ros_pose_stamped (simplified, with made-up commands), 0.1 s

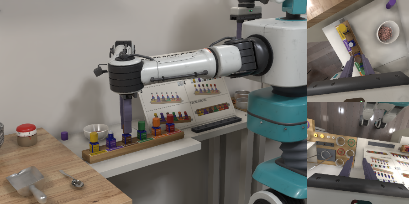R 450 -190 261, 0 0 -100, 0 100 0, 38. L 389 402 69, 0 1 -100, 96 -27 0, 31. Base. Camera -768 1040 554, 80 -52 -29, -55 -84 -2
right_pose: {position: {x: 0.4502, y: -0.1903, z: 0.2614}, orientation: {x: -0.001, y: -1.000, z: 0.001, w: 0.000}}
right_gripper: {position: 0.0380}
left_pose: {position: {x: 0.3892, y: 0.4015, z: 0.0687}, orientation: {x: -0.797, y: -0.604, z: -0.003, w: 0.001}}
left_gripper: {position: 0.0312}
base: {forward: 0.0000, left: 0.0000, turn_left: 0.000}

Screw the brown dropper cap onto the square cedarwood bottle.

right_pose: {position: {x: 0.4499, y: -0.1901, z: 0.2614}, orientation: {x: -0.001, y: -1.000, z: 0.001, w: 0.000}}
left_pose: {position: {x: 0.3892, y: 0.4016, z: 0.0677}, orientation: {x: -0.644, y: -0.765, z: -0.001, w: -0.002}}
base: {forward: 0.0000, left: -0.0001, turn_left: 0.000}
